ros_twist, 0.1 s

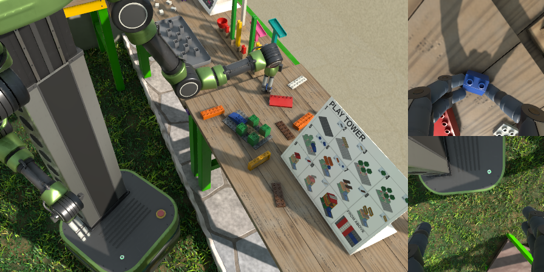R 72 -221 644, 0 0 -100, 100 0 0, 126, tips 0 -75 146, 12 74 147, -12 74 147. L 338 705 781, 1 0 -100, -24 97 0, 24, tips 0 19 144, 12 -22 146, -12 -21 146. Base. Camera 823 -417 1942, -37 50 -79, 80 60 0

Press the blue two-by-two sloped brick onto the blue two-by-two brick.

right_twist: {linear: {x: 0.000, y: 0.000, z: 0.000}, angular: {x: 0.00, y: 0.00, z: 0.00}}
right_gripper: {position: 0.126}
right_thumb: {thumb_x: 0.000, thumb_y: 0.000, thumb_z: 0.000}
right_index: {index_x: 0.000, index_y: 0.000, index_z: 0.000}
right_middle: {middle_x: 0.000, middle_y: 0.000, middle_z: 0.000}
left_twist: {linear: {x: 0.000, y: 0.000, z: 0.000}, angular: {x: 0.00, y: 0.00, z: 0.00}}
left_gripper: {position: 0.009}
left_thumb: {thumb_x: 0.000, thumb_y: 0.000, thumb_z: 0.000}
left_index: {index_x: 0.000, index_y: -0.010, index_z: 0.000}
left_middle: {middle_x: 0.000, middle_y: -0.009, middle_z: 0.010}
cmd_vel: {linear: {x: 0.000, y: 0.000}, angular: {z: 0.00}}
